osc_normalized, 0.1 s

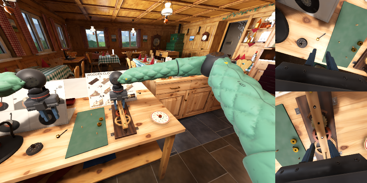R 703 60 101, 0 0 -100, 20 -98 0, 42. L 573 393 152, 0 0 -100, 31 -95 0, 32. Base. Camera 152 -6 497, 89 -9 -45, -10 -99 0

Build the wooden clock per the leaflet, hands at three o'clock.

[-0.017, 0.128, 0.020, 0.000, 0.000, 0.000, 0.23, 0.000, 0.000, 0.000, 0.000, 0.000, 0.000, 0.42, 0.000, 0.000, 0.000]
